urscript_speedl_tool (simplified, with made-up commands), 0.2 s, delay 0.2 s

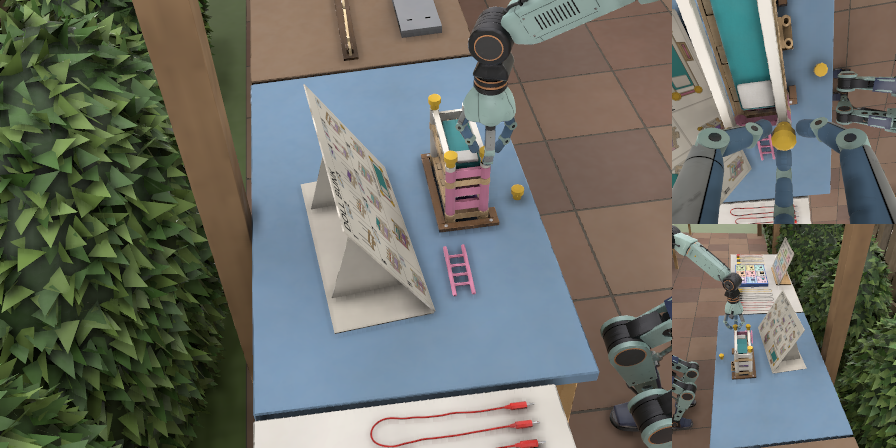R 192 980 1130, -1 100 0, 84 1 -55, 30, tips 0 -23 146, 20 12 146, -19 11 147. Base. Camera 1164, -7 71 70, 100 10 0

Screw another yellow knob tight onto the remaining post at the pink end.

speedl(in_tool([0.000, 0.000, 0.000, 0.00, 0.00, 0.15]), a=5)
rq_move(222)
set_thumb([0.000, 0.008, 0.000])
set_index([-0.003, -0.001, 0.001])
set_middle([0.005, -0.003, -0.002])
set_base([0.000, 0.000, 0.00])
